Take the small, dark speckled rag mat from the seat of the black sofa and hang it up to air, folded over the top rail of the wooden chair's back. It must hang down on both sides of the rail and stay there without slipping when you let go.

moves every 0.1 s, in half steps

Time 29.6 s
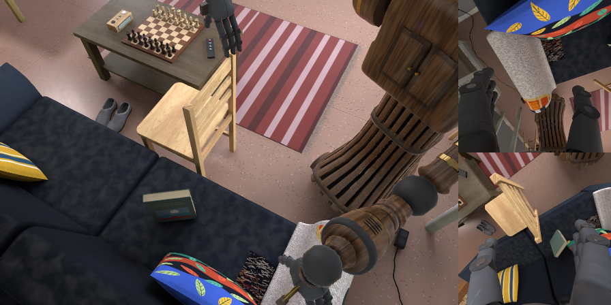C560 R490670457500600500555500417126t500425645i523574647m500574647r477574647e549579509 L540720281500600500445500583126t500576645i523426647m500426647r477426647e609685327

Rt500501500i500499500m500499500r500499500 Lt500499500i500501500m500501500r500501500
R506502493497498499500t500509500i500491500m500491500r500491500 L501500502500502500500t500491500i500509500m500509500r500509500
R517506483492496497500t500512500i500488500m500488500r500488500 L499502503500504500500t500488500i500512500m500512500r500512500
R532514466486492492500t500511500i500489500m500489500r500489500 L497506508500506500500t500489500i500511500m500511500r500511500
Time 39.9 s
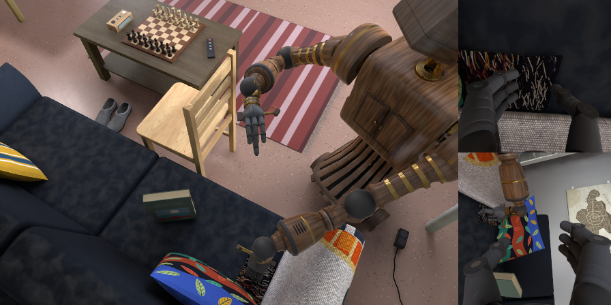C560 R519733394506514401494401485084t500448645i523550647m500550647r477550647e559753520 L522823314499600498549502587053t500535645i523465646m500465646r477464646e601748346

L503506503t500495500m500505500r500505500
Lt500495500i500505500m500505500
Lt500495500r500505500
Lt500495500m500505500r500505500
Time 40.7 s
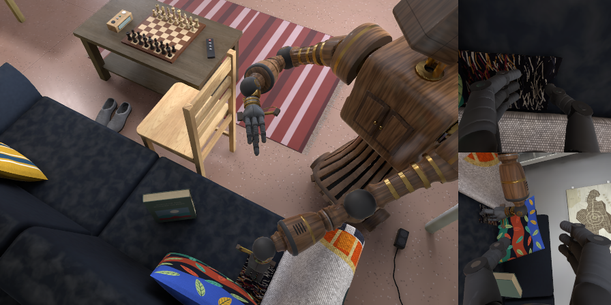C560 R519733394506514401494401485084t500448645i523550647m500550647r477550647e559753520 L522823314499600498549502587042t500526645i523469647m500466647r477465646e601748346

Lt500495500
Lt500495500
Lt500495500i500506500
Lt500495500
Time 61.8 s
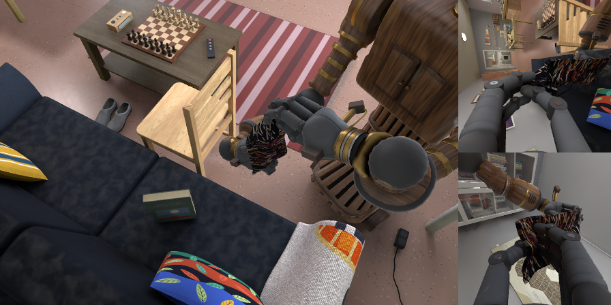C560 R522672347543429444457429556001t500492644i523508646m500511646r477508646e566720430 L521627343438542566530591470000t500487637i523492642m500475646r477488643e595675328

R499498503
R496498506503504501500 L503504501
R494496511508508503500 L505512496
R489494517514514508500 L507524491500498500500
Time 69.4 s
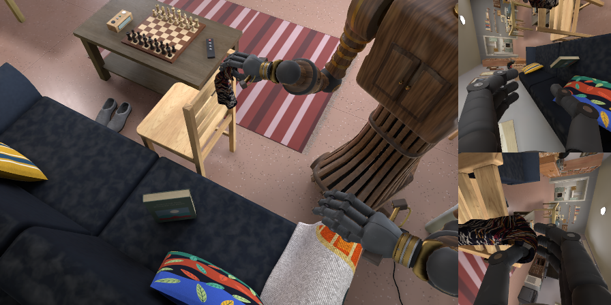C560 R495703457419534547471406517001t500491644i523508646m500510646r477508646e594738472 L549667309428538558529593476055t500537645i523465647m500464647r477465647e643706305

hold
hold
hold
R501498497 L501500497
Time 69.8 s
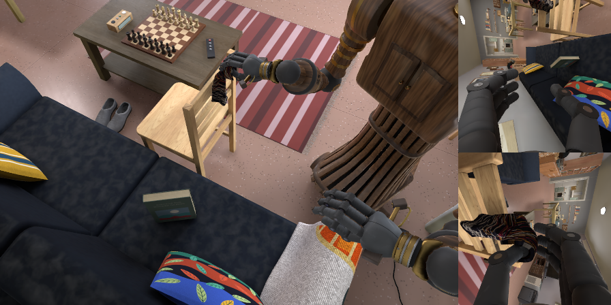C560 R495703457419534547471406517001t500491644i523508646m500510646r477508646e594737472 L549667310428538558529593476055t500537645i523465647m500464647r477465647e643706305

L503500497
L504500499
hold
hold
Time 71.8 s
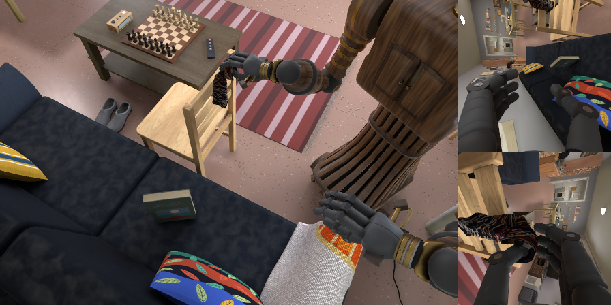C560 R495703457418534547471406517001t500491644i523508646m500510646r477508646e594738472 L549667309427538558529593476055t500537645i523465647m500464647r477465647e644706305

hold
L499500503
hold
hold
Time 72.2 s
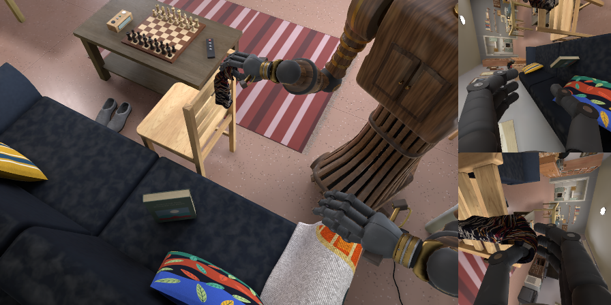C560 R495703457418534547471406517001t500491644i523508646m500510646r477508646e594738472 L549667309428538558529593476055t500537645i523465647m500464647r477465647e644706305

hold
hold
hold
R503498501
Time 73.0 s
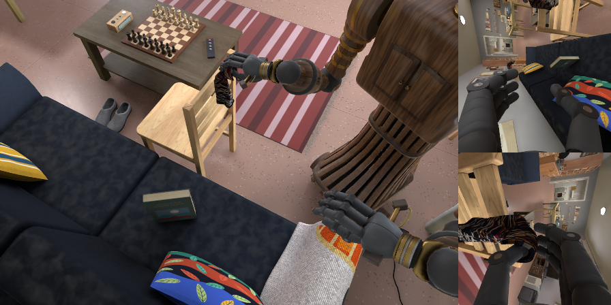C560 R495703457418534547471406517001t500491644i523508646m500510646r477508646e594738472 L549667309428538558529593476055t500537645i523465647m500464647r477465647e644706305

hold
L500498500
hold
hold
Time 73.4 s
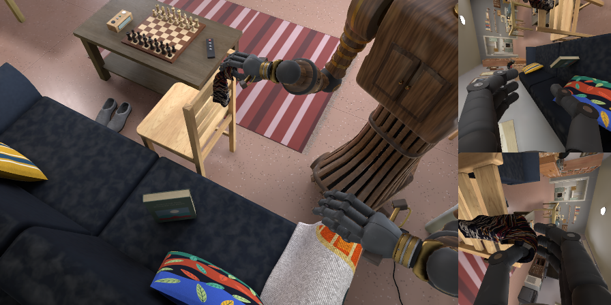C560 R495703457418534547471406517001t500491644i523508646m500510646r477508646e594738472 L549667309428538558529593476055t500537645i523465647m500464647r477465647e643706305

hold
hold
hold
R491500504499500498500
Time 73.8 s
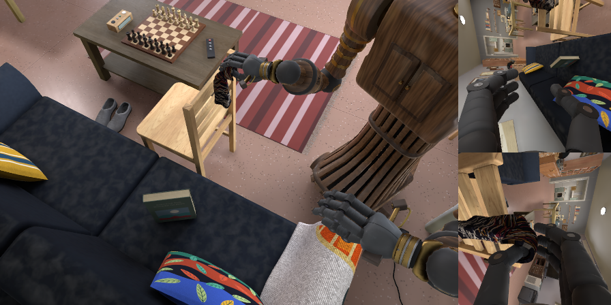C560 R494703457419534547471406517001t500491644i523508646m500510646r477508646e594738472 L549667309428538558529593476055t500537645i523465647m500464647r477465647e643706305

R479502512496500495500
R464506524495500491500 L503498501
R449510530494500489500
R437512532492500486500 L501500497
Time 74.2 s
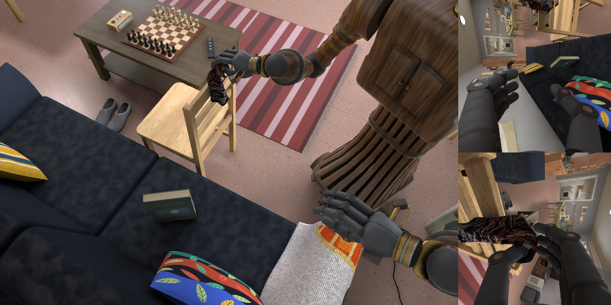C560 R485705463421541546465409521001t500491644i523508646m500510646r477508646e580732486 L549667309428538558529593476055t500537645i523465647m500464647r477465647e644706305

R434514536491500482500
R437518537488498479500
R441526535484498474500
R448534533483500472500
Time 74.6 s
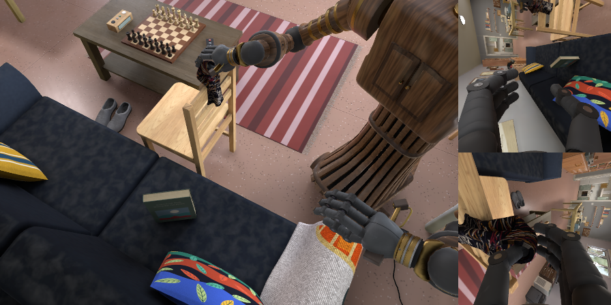C560 R472711470430558541450419529001t500491644i523508646m500510646r477508646e562716506 L549667309427538558529593476055t500537645i523465647m500464647r477465647e644706305

R455538528483500472500
R465542522484500474500 L498500501
R476544516485500478500
R485536510490500485500
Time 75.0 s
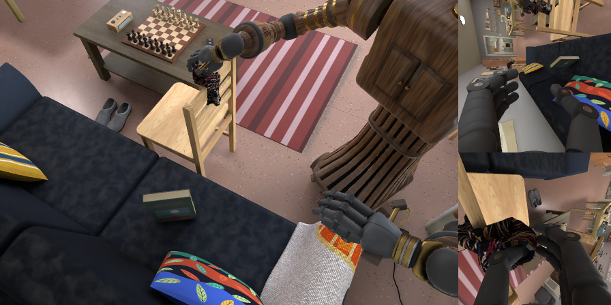C560 R464721474442574534436433538001t500491644i523508646m500510646r477508646e555707513 L549667309427538558529593476055t500537645i523465647m500464647r477465647e643706305

R493522505494498489500 L504498500
R499510503496498495500
R499502503
hold
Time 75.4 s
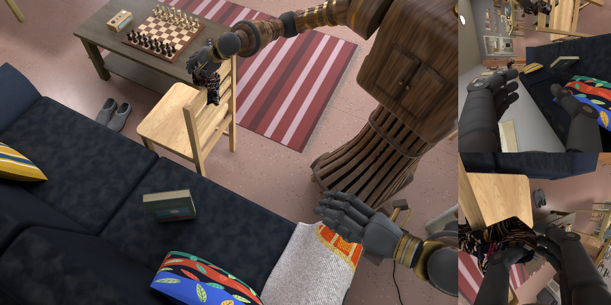C560 R464723475444577532434436539001t500491644i523508646m500510646r477508646e554705514 L549667309428538558529593476055t500537645i523465647m500464647r477465647e644706305

hold
hold
hold
R500500500
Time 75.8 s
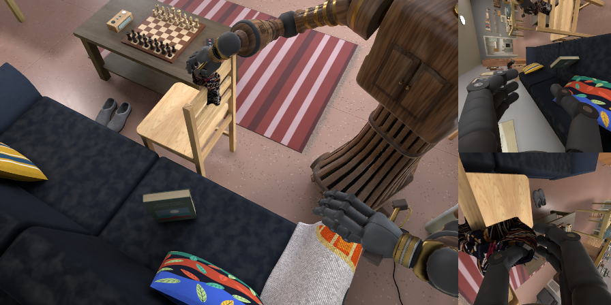C560 R464723475444577532434436539001t500491644i523508646m500510646r477508646e554705514 L549667309428538558529593476055t500537645i523465647m500464647r477465647e643706305

hold
hold
hold
hold
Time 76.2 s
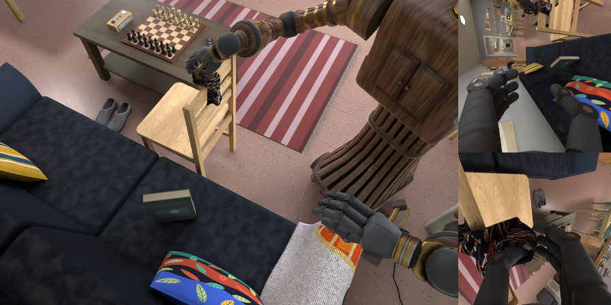C560 R464723475444577532434436539001t500491644i523508646m500510646r477508646e555705514 L549667309428538558529593476055t500537645i523465647m500464647r477465647e643706305

R502498499 L503498501
hold
L501500497
hold
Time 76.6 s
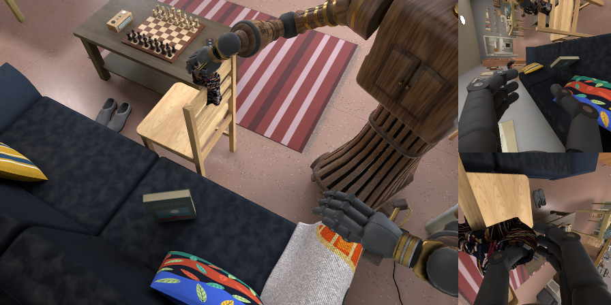C560 R464723475444577532434436538001t500491644i523508646m500510646r477508646e555706514 L549667309428538558529593476055t500537645i523465647m500464647r477465647e644706305

hold
hold
Rt500489501i500510500m500509501r500510500
Rt500477500i500517500m500519501r500517500 L500500500
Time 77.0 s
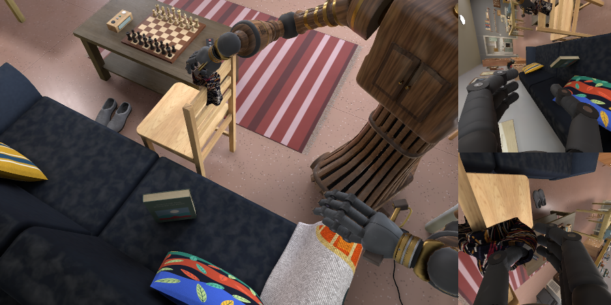C560 R464723475444577532434436538006t500488645i523511646m500512646r477511646e555706513 L549667309427538558529593476055t500537645i523465647m500464647r477465647e644706305

Rt500465499i500524500m500526500r500524500
Rt500475499i500520500m500522500r500520500
Rt500487500i500514500m500512500r500514500
Rt500497500
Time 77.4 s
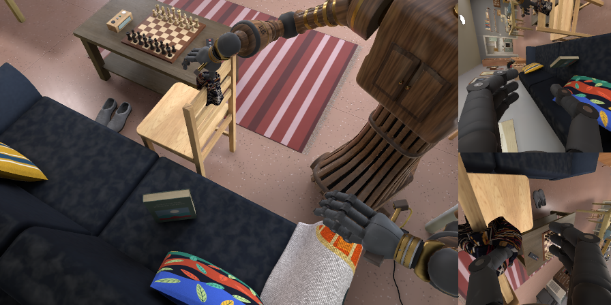C560 R464723475444577532434436538056t500462645i523533647m500535647r477533647e554705513 L550667309427538558529593476055t500537645i523465647m500464647r477465647e644706305

R501498502
R499500503t500501500
hold
hold
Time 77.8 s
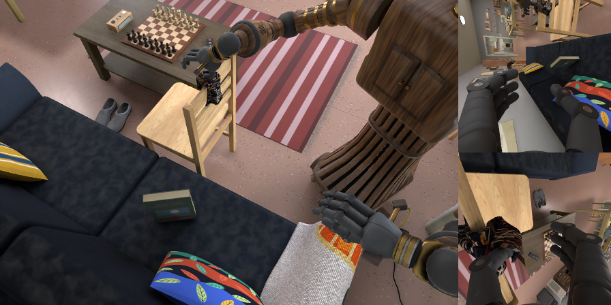C560 R464723475444577532434436539056t500462645i523535646m500536647r477535646e554705514 L549667309428538558529593476055t500537645i523465647m500464647r477465647e643706305

L503498501
hold
R504494499
R509486496501500502500
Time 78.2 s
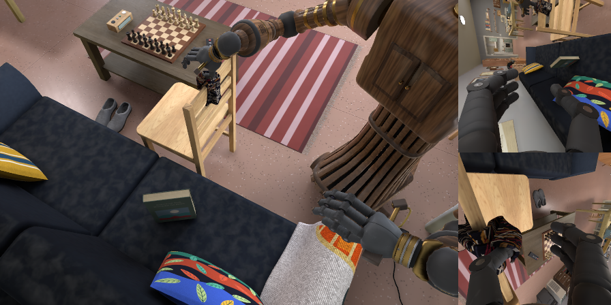C560 R464722475444576532434436538056t500462645i523535646m500536647r477535646e554705514 L549667309428538558529593476055t500537645i523465647m500464647r477465647e643706305

R515470490504500505500
R524454484505500509500
R532442483508500514500
R534440483512498519500
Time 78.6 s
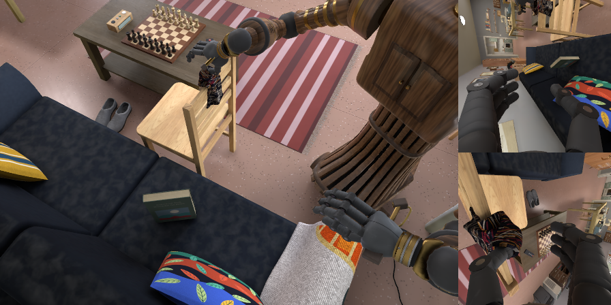C560 R470711472437570535440428535056t500462645i523535646m500536647r477535646e555706513 L549667310428538558529593476055t500537645i523465647m500464647r477465647e644706305

R532444477514496525500
R530446478514496527500
R530450482514496527500
R527454486514496525500
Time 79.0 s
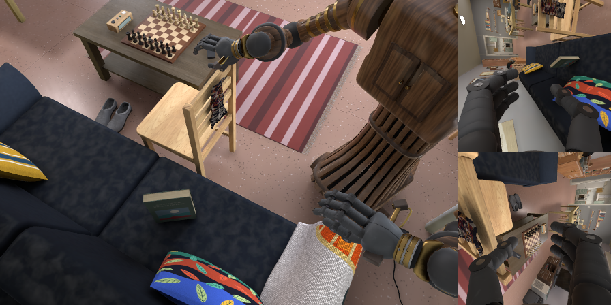C560 R476700467424552539454415525056t500462645i523535646m500536647r477535646e559713508 L549667309427538558529593476055t500537645i523465647m500464647r477465647e644706305

R522462490512498521500
R517474494509500514500
R509486496505500509500
R503494501
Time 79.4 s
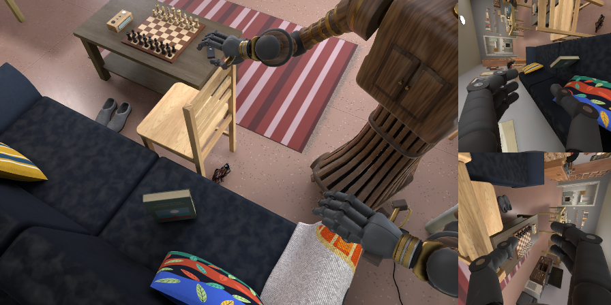C560 R479695466419542541463409519056t500462645i523535646m500536647r477535646e562719502 L549667309428538558529593476055t500537645i523465647m500464647r477465647e644706305

R503498501
R503498501 L501498502
hold
R499500503
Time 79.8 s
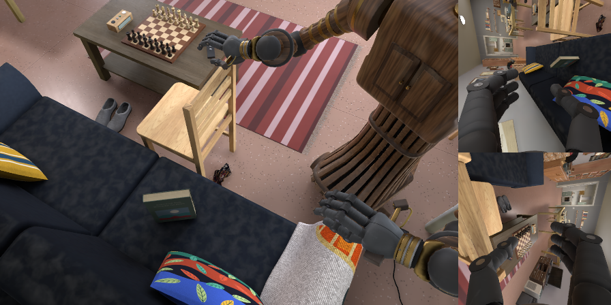C560 R479694466419542541463409520056t500462645i523535646m500536647r477535646e563719502 L549667309428538558529593476055t500537645i523465647m500464647r477465647e644706305

hold
hold
R505510492499496498500t500493500i500508500m500507500r500508500 L501494502
R512524481500492494500 L499492503
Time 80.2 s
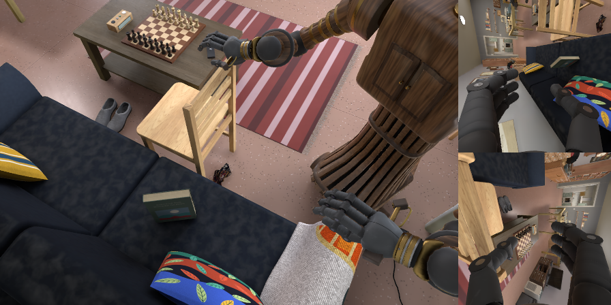C560 R480696465419543540461410519060t500460645i523538647m500538647r477538647e563719503 L549666309428538558529593476055t500537645i523465647m500464647r477465647e643706305

R521542466499484487500 L497486503
R527560453498478484500 L497480503
R533572447499474481500 L494474507499502498500
R536580443502472478500m500501500 L491468510
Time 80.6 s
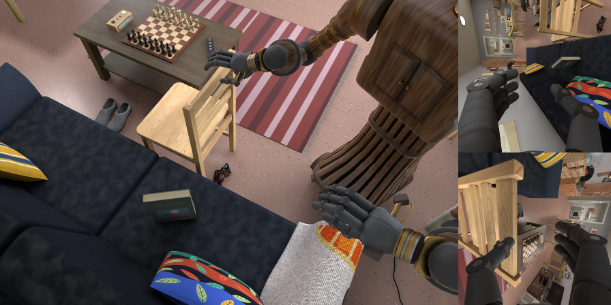C560 R486710454420554526447416511069t500456645i523543646m500542647r477543646e573726497 L548662311428538558530592476055t500537645i523465647m500464647r477465647e640704305

R535584446504470477500 L489462511500502500500
R532586449506470476500 L489456511500504500500
R529586453506470476500 L488450513499504498500
R527586460506470476500 L487448518499504498500
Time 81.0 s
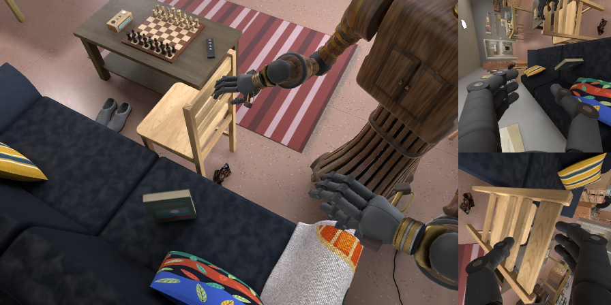C560 R493730443426567512432427494069t500456645i523543646m500543647r477543646e587733490 L545652313430539560530592475055t500537645i523465647m500464647r477465647e631699305

R523584464509470477500 L486446518
R518588463511470479500 L485446512498502501500
R515590466513470478500 L485446510497504499500
R515590473513472478500 L485446512499504498500
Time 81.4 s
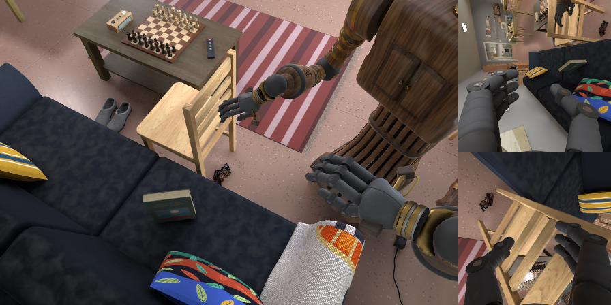C560 R497750435437578503425440471069t500456645i523543646m500543647r477543646e595736486 L541640316432540562530592473055t500537645i523465647m500464647r477465647e621690306

R514592480512472481500 L487446516500504500500
R514594486512472481500 L485446516500504500500
R514594492514472480500 L485444516
R514594497514470480500 L485446516497502499500
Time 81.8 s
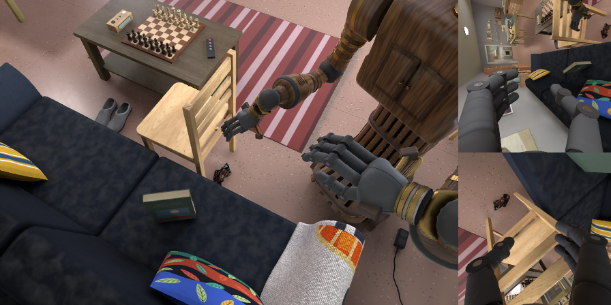C560 R501771432449586500426456449069t500456645i523543646m500543647r477543646e598737483 L538628320434541563529591472055t500537645i523465647m500464647r477465647e613680308

R512594504514472480500 L484446515497504499500
R512594510514474480500 L485446516
R512596515514472480500 L486450514500504500500
R513594523516472479500 L490454512
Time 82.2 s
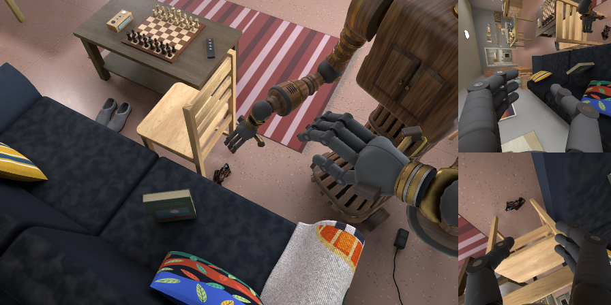C560 R504793435463593500434474430069t500456645i523543646m500543647r477543646e596737483 L535617323436541565529591470055t500537645i523465647m500464647r477465647e606669310

R515594533515474477500 L492460512499502498500
R514596542513474478500 L489466511499502498500
R512588549513476478500 L490472508
R512574549512480481500 L494478507
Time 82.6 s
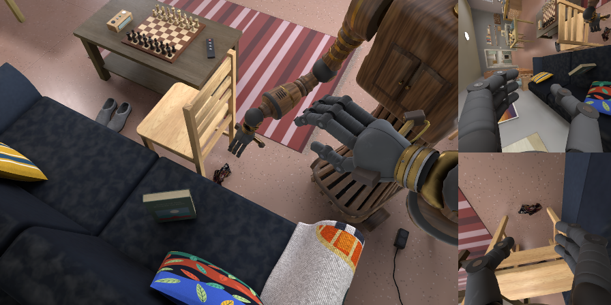C560 R507813444479598506445493416069t500456645i523543646m500543647r477543646e591736483 L533610325437542565530591470055t500537645i523465647m500464647r477465647e603661311

R510552539508486486500 L498484505498502501500
R506530526505492492500 L499490503
R502514512 L500494500500500500500
hold
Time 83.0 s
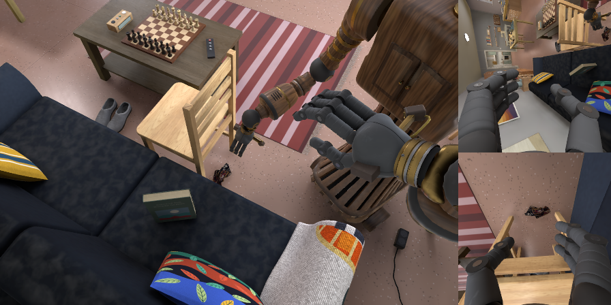C560 R508820449484598508450499414069t500456645i523543646m500543647r477543646e589735484 L532608325438543566529590469055t500537645i523465647m500464647r477465647e602658312

hold
hold
hold
hold
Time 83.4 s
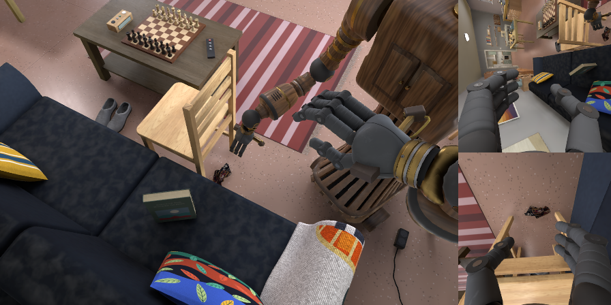C560 R508820449484598508449499414069t500456645i523543646m500543647r477543646e589735484 L532609325438543566529590469055t500537645i523465647m500464647r477465647e602658312

R503498501 L503498503
L504496505
R500498500
hold
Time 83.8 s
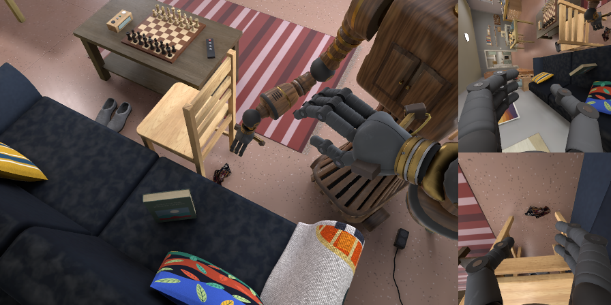C560 R508819450484598508450499414069t500456645i523543646m500543647r477543646e589735484 L532608326438543566529590469055t500537645i523465647m500464647r477465647e602658312

R500500500 L499500498
hold
R500500500 L503500501
R501506502 L501506502
